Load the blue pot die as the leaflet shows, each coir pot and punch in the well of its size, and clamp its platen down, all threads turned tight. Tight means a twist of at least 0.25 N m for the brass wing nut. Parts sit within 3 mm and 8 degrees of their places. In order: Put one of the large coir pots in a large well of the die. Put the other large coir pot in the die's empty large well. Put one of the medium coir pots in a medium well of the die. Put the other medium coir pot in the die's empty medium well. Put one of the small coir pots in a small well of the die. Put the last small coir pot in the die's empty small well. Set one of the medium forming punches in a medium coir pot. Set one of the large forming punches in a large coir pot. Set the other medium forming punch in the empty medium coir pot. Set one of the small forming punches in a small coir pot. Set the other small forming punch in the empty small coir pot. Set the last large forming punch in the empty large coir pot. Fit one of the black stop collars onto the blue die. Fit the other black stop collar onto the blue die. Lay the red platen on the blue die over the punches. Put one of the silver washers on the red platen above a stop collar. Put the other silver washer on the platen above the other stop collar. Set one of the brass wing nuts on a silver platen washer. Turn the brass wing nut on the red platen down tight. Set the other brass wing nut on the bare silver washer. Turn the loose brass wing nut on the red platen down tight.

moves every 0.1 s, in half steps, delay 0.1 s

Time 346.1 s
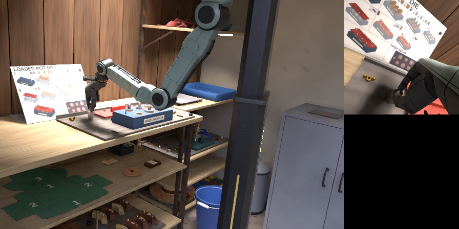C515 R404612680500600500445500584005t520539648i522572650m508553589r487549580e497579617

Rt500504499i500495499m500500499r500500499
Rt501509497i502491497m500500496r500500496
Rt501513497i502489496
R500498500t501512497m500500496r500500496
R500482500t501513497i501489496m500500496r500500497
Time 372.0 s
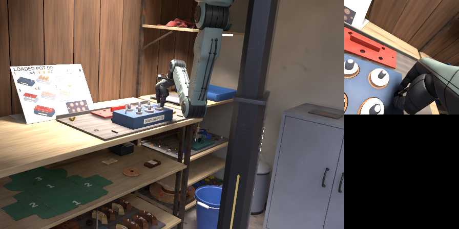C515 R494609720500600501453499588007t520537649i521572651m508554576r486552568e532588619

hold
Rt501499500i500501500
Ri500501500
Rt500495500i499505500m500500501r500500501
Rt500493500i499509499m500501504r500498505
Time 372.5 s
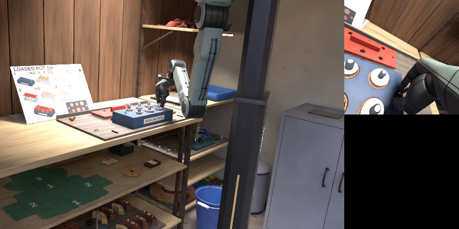C515 R494609720500600501453499588010t520535649i521574651m508554576r486552568e532588619

Ri499508499m500498508r500499506
Rt499498500m500499505r500499506
Rt500501500m500497506r501499506
Rm500499505r501498505
R500488500t500501500r500498504
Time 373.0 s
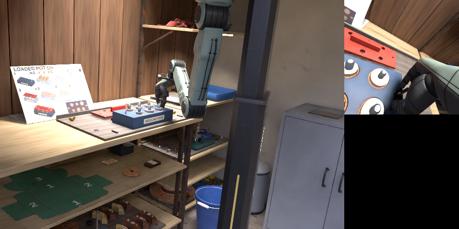C515 R494609720500600501453499588020t520529649i520583650m508552584r486550576e532588619

R500468500m500501502r500499502
R500448500i500499500m499501502
R496430497500496500500
R482432491500486500500
R460452478500472500500
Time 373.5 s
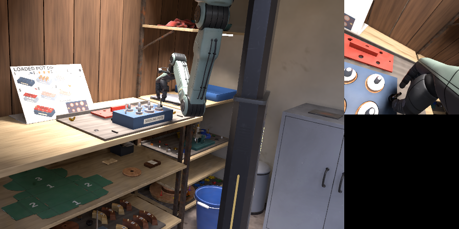C515 R493599719500600502452499588019t520530649i520583650m508552589r487548580e531586623

R445470472498464501500
R444482470497462499500
R447490471500462500500
R450494472498462501500
R452496473498462501500
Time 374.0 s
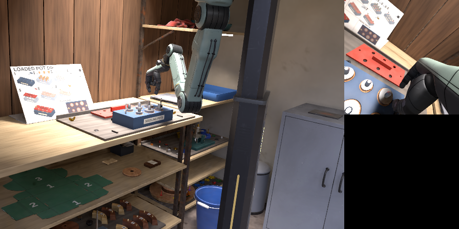C515 R480590713500600502427499569019t520530649i520583650m508552589r487548580e527584629

R454496476500462500500
R454498476498462501500
R456498475498462501500
R459500476498464501500
R457500477498464501500
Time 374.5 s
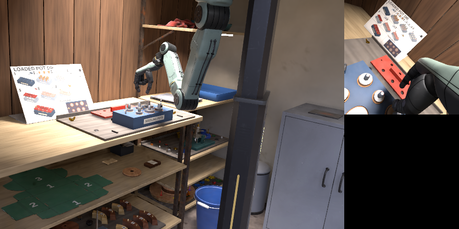C515 R468589706500600501409500541019t520530649i520583650m508552589r487548580e523582633

R458500479500462500500
R460502478500462500500
R459502476498464501500
R459504476498464501500
R457506477500462500500
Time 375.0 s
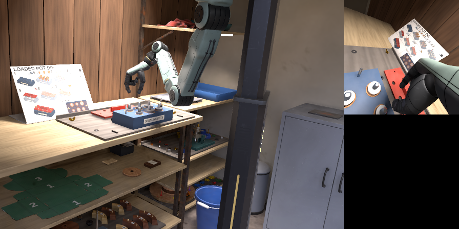C515 R455590699500600501400500502019t520530649i520583650m508552589r487548580e517579638

R458510479500462500500
R457512477498464501500
R459514476498464501500
R460518478501462502500
R460526478500464500500
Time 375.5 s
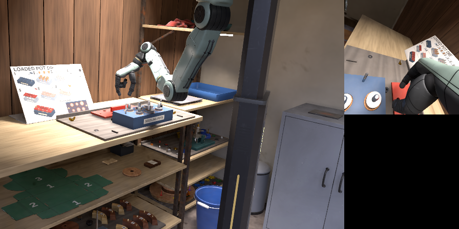C515 R443593693500600500406500466019t520530649i520583650m508552589r487548580e510574642

R462534479500464500500
R465542480498462501500
R471550483498464501500
R478558489500466500500
R487556493501472502500
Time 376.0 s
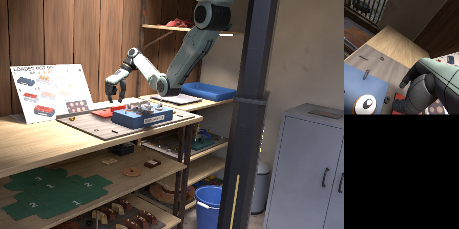C515 R433604687500600499424500435019t520530649i520583650m508552589r487548580e502570645

R494546496501484502500
R499530498500492500500
R502512499
hold
hold
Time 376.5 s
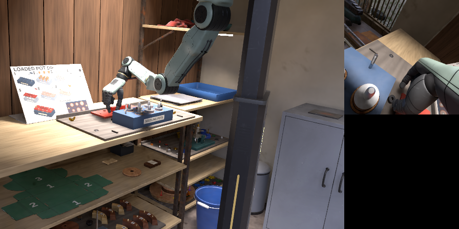C515 R432614686500600499435500424019t520530649i520583650m508552589r487548580e499568646

R498514501t500501500
R498530501i500499500
R500538500
R500538500
R499534498
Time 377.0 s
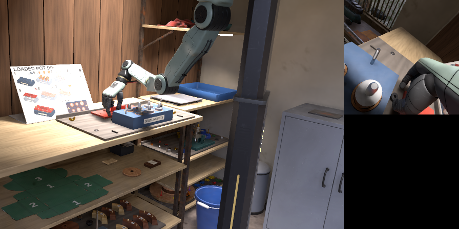C515 R431619686500600499435500424018t520530649i520583650m508552589r487548580e499568646

R499524498503500501500
R502512499
R500504500
hold
hold
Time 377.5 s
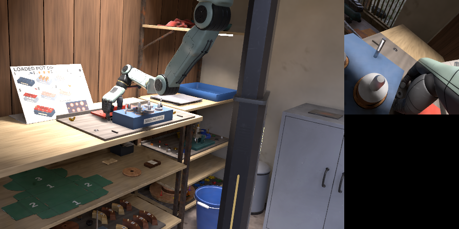C515 R431625686500600500435500424018t520531649i520583650m508552589r487548580e500569645

Rt500504500i500496500
Rt500505500i500495500
Rt499505500i500494500
Rt499505500i500494500
Rt500505500i501494500
Rt500505500i501493500
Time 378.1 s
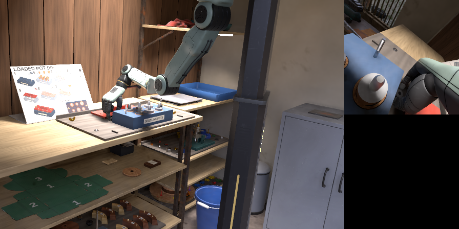C515 R431625686500600500435500424011t519536649i520579650m508552589r487548580e500569645

Rt500501499i500496499
Rt501505498i501493498m500500499r500500499
Rt501508497i501491497m501500496r500500496
hold
Rt500508498m500500496r500500496
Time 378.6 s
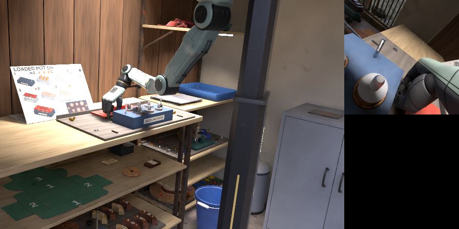C515 R431625686500600500435500424006t520538649i521575651m508552589r487548579e500569645

Rm500500496r500500497
Rm500500496r500500497
Rm500500496r500501497
hold
R502494499m500500496r500501497
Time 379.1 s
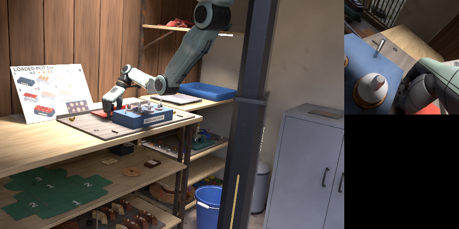C515 R431625686500600500435500424006t520539648i521575650m508553581r487549572e500569645

R500480500
R500462500500506500500m500501497r500501497
R501448497500518500500
R501440497500526500500
R503434496500532500500r500502499
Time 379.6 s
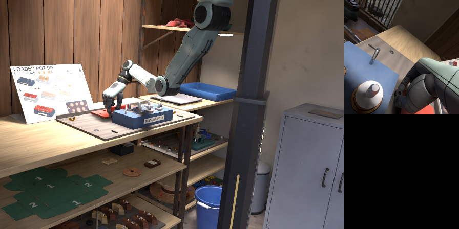C515 R431618686500600501430500429006t520539648i521575650m508554576r487550568e501570644

R504436495498534501500
R506442495498534501500
R507446492499536498500
R510448488499536498500
R513450486500534500500
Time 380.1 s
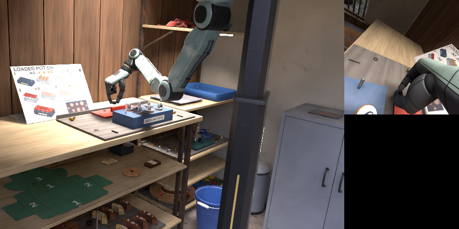C515 R433601685500600500411500455006t520539648i521575650m508554576r487552567e505575639

R518454482500534500500
R524462477500534500500
R529470469500534500500
R535482464500534500500
R542496458499534498500
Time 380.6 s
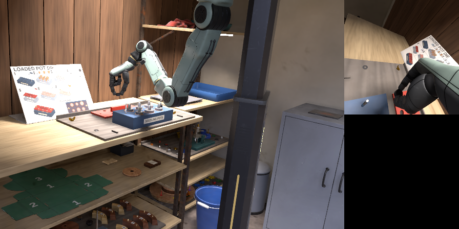C515 R439589679500600501401500487006t520539648i521575650m508554576r487552567e511580631

R543508458499532498500
R541516461500530500500
R531524468500524500500
R520530481499516498500
R507526492499508498500
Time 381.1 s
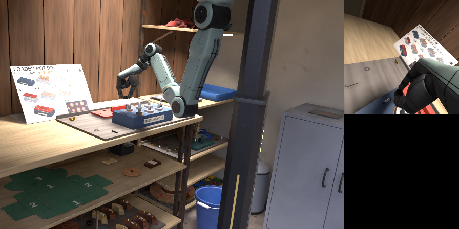C515 R450591669500600501401499517006t520539648i521575650m508554576r487552567e522587615

hold
hold
R500500500
hold
R502502499501500502500
